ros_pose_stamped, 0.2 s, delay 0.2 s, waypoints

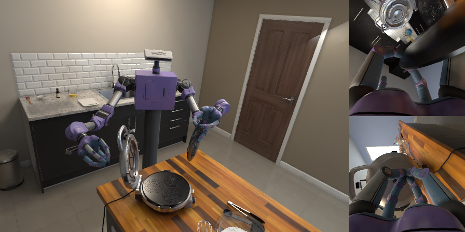R 899 -355 208, 74 62 -26, -59 43 -68, 5, tips 0 -14 178, 11 -1 178, -1 11 179, -11 -2 179. L 772 166 337, 63 -75 -21, -18 12 -98, 195, tips 0 109 179, 26 2 174, 0 -118 175, 4 1 166. Camera 1818 -273 873, -89 23 -40, 21 97 10
right_pose: {position: {x: 0.8992, y: -0.3552, z: 0.2077}, orientation: {x: -0.535, y: 0.585, z: -0.027, w: 0.609}}
right_gripper: {position: 0.0050}
right_thumb: {thumb_x: 0.0000, thumb_y: -0.0138, thumb_z: 0.1782}
right_index: {index_x: 0.0111, index_y: -0.0014, index_z: 0.1785}
right_middle: {middle_x: -0.0008, middle_y: 0.0108, middle_z: 0.1786}
right_ring: {ring_x: -0.0114, ring_y: -0.0019, ring_z: 0.1789}
left_pose: {position: {x: 0.7718, y: 0.1662, z: 0.3370}, orientation: {x: -0.288, y: 0.721, z: -0.599, w: 0.198}}
left_gripper: {position: 0.1954}
left_thumb: {thumb_x: 0.0000, thumb_y: 0.1092, thumb_z: 0.1793}
left_index: {index_x: 0.0263, index_y: 0.0018, index_z: 0.1739}
left_middle: {middle_x: 0.0001, middle_y: -0.1180, middle_z: 0.1754}
left_ring: {ring_x: 0.0040, ring_y: 0.0006, ring_z: 0.1661}

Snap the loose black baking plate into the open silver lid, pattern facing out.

right_pose: {position: {x: 0.8876, y: -0.3222, z: 0.2142}, orientation: {x: -0.540, y: 0.583, z: -0.032, w: 0.606}}
right_gripper: {position: 0.0000}
right_thumb: {thumb_x: 0.0000, thumb_y: -0.0112, thumb_z: 0.1767}
right_index: {index_x: 0.0076, index_y: -0.0017, index_z: 0.1769}
right_middle: {middle_x: -0.0016, middle_y: 0.0069, middle_z: 0.1766}
right_ring: {ring_x: -0.0069, ring_y: -0.0026, ring_z: 0.1765}
left_pose: {position: {x: 0.8286, y: 0.0825, z: 0.3505}, orientation: {x: -0.292, y: 0.718, z: -0.599, w: 0.203}}
left_gripper: {position: 0.1947}
left_thumb: {thumb_x: 0.0000, thumb_y: 0.1098, thumb_z: 0.1788}
left_index: {index_x: 0.0181, index_y: -0.0001, index_z: 0.1698}
left_middle: {middle_x: 0.0001, middle_y: -0.1175, middle_z: 0.1757}
left_ring: {ring_x: 0.0133, ring_y: -0.0015, ring_z: 0.1595}
